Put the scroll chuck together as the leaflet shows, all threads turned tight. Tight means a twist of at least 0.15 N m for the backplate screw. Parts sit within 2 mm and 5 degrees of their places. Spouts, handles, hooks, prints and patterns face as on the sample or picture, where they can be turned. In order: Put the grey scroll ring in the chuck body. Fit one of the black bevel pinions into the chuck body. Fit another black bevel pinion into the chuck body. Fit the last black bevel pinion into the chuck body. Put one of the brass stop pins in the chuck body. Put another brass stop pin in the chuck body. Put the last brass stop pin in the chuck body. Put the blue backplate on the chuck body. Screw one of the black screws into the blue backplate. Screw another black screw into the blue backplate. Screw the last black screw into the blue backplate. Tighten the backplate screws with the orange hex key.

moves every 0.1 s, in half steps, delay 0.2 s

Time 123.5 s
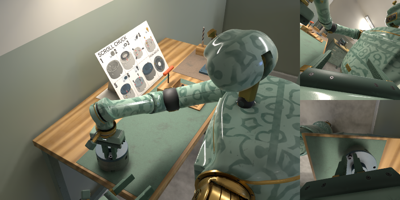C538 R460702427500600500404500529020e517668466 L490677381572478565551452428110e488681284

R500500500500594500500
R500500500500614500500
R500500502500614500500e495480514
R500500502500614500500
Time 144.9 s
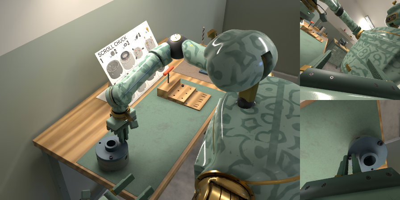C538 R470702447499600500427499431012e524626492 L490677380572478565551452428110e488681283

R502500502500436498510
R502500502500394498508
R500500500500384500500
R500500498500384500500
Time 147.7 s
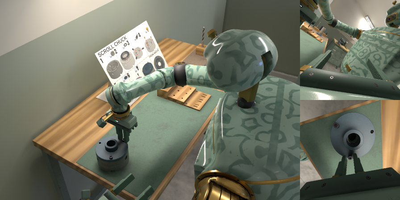C538 R470701448500600500414500551020e528655490 L490677381572478565551452428110e488681284

hold
R502500500500508500480
R500498500500548500500
R500498500500590500500
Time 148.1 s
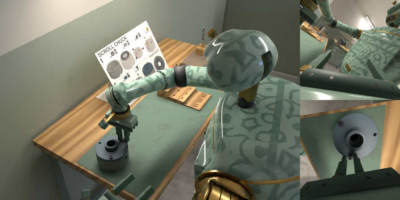C538 R470702448500600500412500547020e528656490 L490677381572478565551452428110e488681284

R502498500500610500500
R502498500500614500500
R502498500500614500500
R502498500500614500500
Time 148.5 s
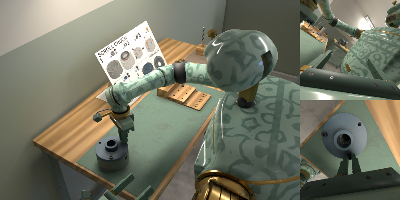C538 R470702448500600500457500590012e528653491 L490677381572478565551452428110e488681284

R502498500500614500500
R502498500500616500500
R502498500500616500500
R502498500500614500500
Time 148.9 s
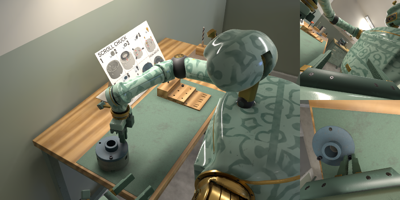C538 R470702448500600500538500593012e527647492 L490677381572478565551452428110e488681284

R502500500500614500500
R502500500500614500500
R502500500500614498500
R502500500500614498500
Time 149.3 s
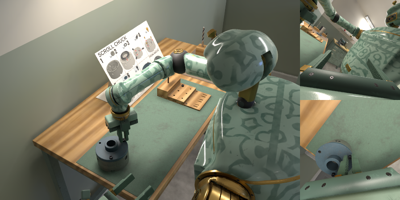C538 R470702448499600500594501534012e527642493 L490677381572478565551452428110e488681284

R502500500502616500500
R502500500502616500500
R502500500500614500500
R502500500500614500500
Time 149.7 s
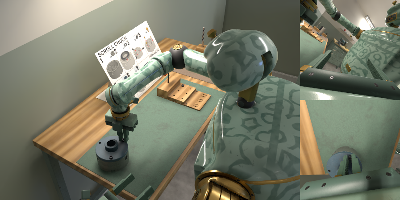C538 R470702447500600500588500453012e526637493 L490677381572478565551452428110e488681284

R502500500500616500500
R502500500500616500500
R502500500500614500500
R502500502500614500500
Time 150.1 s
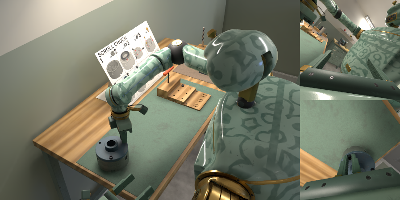C538 R470702447500600500524500403012e525632493 L490677380572478565551452428110e488681284

R502500502500614500500
R502500502500614500500
R502500502502616500500
R502500502502600500500
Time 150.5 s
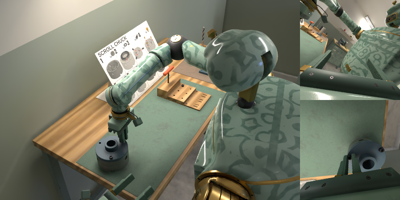C538 R470702447499600499445499417012e524627492 L490677380572478565551452428110e488681284

R502500502500522500500
R502500502500438500510
R502500502500394500508
R500498500500384500500
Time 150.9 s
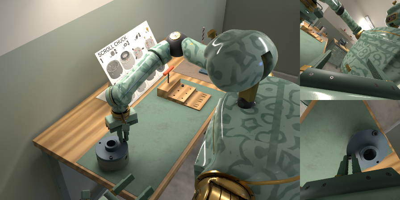C538 R470702447499600500417499445016e523623491 L490677380572478565551452428110e488681284

R500498500500384500500
R500498500500386500500
R500500500500386500500
R500500498500384500500
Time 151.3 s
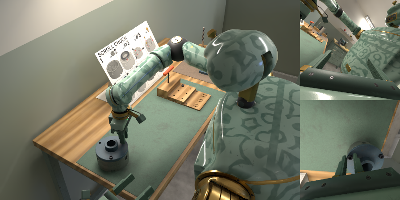C538 R470702448500600499484499401020e524629493 L490677381572478565551452428110e488681284

R502500498500386500500
R502498500500386500500
R502500500500384500500
R500500500500384500500
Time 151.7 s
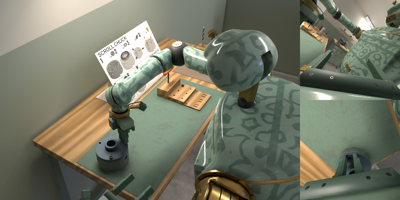C538 R470702447500600499563499422020e525634493 L490677381572478565551452428110e488681284

R500500500500386500500
R500498500500386500500
R500498500500386500500
R500500498500386500500
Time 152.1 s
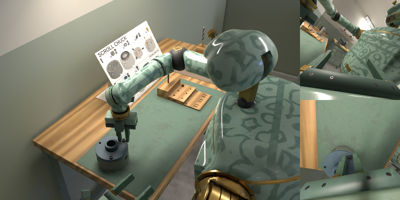C538 R470702448500600499600500494020e526639493 L490677381572478565551452428110e488681284

R502500498500386500500
R502498500500384500500
R502500500500384500500
R500500500500386500500
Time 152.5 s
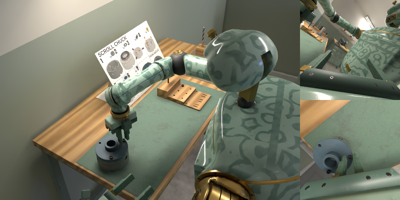C538 R470702447501600500571500570020e526644493 L490677381572478565551452428110e488681284

R500500498498386500500
R500500498498386500500
R500498500500386500500
R500498500500386500500
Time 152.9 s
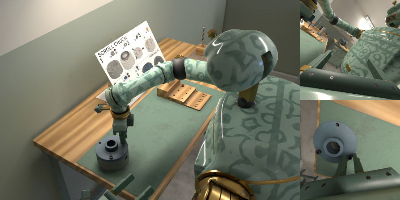C538 R470702447500600500496500600020e527648492 L490677381572478565551452428110e488681284

R502500500500386500500e505532491
R502500500500392500500
R500500500500430500500
hold
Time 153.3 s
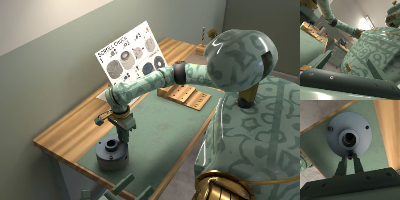C538 R470702448500600500423500564020e528654490 L490677381572478565551452428110e488681284

hold
hold
hold
R500498500500508500480
R500498500500546500500
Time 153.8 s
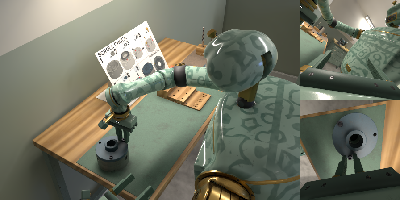C538 R470702448500600500412500547020e528656490 L490677381572478565551452428110e488681283

R500500500500588500500
R500500500500610502500
R500500500500614502500
R500500500500614500500
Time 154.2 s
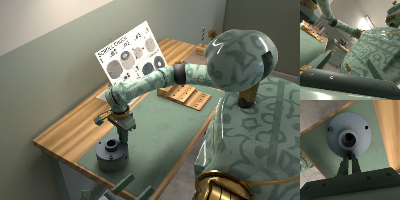C538 R470702448500600500439500580011e528654490 L490677381572478565551452428110e488681284

R502500500500616500500
R502500500500616500500
R502500500500614500500
R502500500500614500500
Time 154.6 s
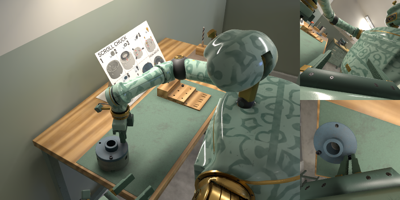C538 R470702448500600500518500598011e527649492 L490677381572478565551452428110e488681284

R502500500500614500500
R502500500500614500500
R502500500500616500500
R500500500500616500500
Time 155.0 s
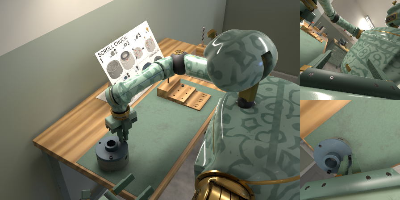C538 R470702448500600500585501553011e527644493 L490677381572478565551452428110e488681284

R500502500500614498500
R500502500500614500500
R500502500500614500500
R500500500500616500500
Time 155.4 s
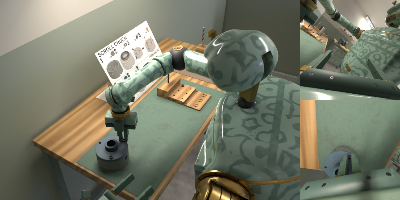C538 R470702448500600499596500473011e526639493 L490677381572478565551452428110e488681284

R500500500502614500500
R500500500502614500500
R498500500500614500500
R498500500500614500500
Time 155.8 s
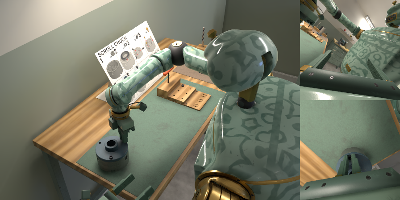C538 R470702447500600500544500410011e525634493 L490677381572478565551452428110e488681284

R498502502500614502500
R498502502502614502500
R498502502502616500500
R498502502500614500500
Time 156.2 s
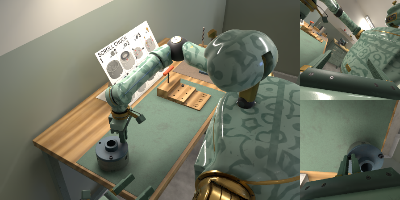C538 R470702447500600499463499407011e524628492 L490677380572478565551452428110e488681284

R498500504500600502500
R498500504502522502500
R500500504502438500510
R500500502500394500509
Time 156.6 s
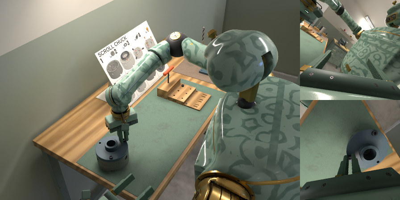C538 R470702447500600499411499455011e523623491 L490677380572478565551452428110e488681283

R500502502500384500500
R500500500500384500500
R500498500500384500500
R500498500500384500500
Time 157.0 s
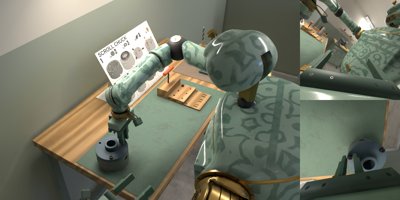C538 R470702448500600499464499407020e524627492 L490677381572478565551452428110e488681284

R500500500500386500500
R500500498500386500500
R502500498500386500500
R502500500500386500500
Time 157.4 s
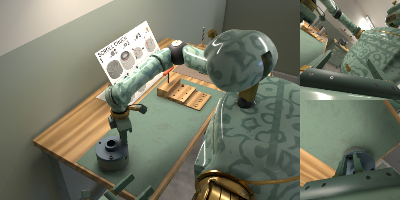C538 R470702448500600500545500411020e525633493 L490677381572478565551452428110e488681284

R500500500500384500500
R500500500500386500500
R500500500500386500500
R502498500500386500500
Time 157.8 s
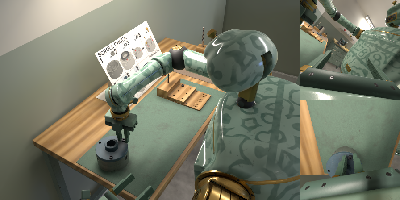C538 R470702448500600500597500474020e525638493 L490677381572478565551452428110e488681283

R502498500500386500500
R502500500500386500500
R500500500500386500500
R500500498500384500500
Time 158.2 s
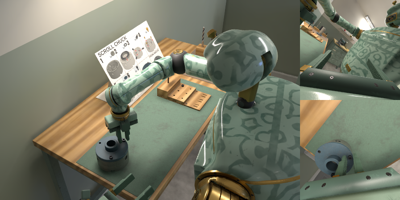C538 R470702448500600500584500554020e526643493 L490677381572478565551452428110e488681283

R500498498500386500500
R500498500500386500500
R502500500500386500500
R500500500500386500500e505530491
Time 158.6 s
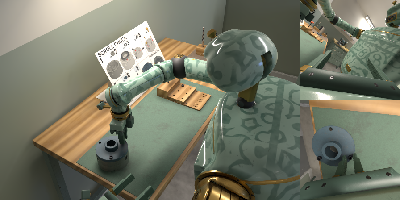C538 R470702448500600500517500599020e527647492 L490677381572478565551452428110e488681283

R500500498500384500500
R500500498500386498500
R502500500500394498500
R502498500500432500500
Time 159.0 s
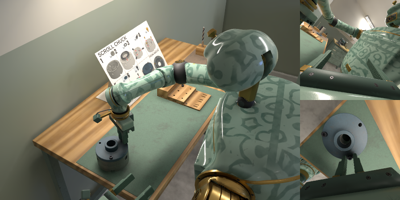C538 R470702448500600500438500578020e528653491 L490677381572478565551452428110e488680284

R502500500500472500500
R500500500
hold
R500498500500510500480
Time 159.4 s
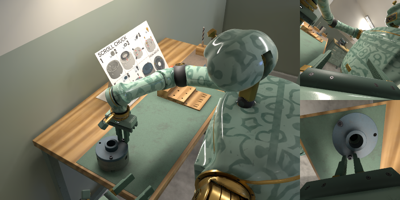C538 R470702448500600500412500547020e528656490 L490677381572478565551452428110e488681284

R502498500500548502500
R502500500500588502500
R500500502500610500500
R500500502500616500500
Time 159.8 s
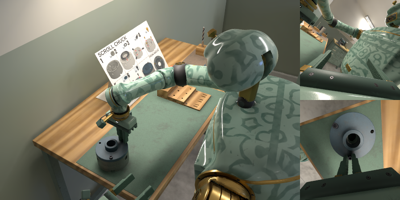C538 R470702447500600500424500565012e528655490 L490677381572478565551452428110e488681284

R502500500500616500500
R502500500502614500500
R502500500500614500500
R502500500500614500500
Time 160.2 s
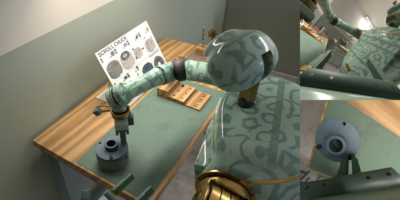C538 R470702448500600500498500600011e528650492 L490677381572478565551452428110e488681284

R502500500500614500500
R502500500500614500500
R502500500500614500500
R502500500500614500500
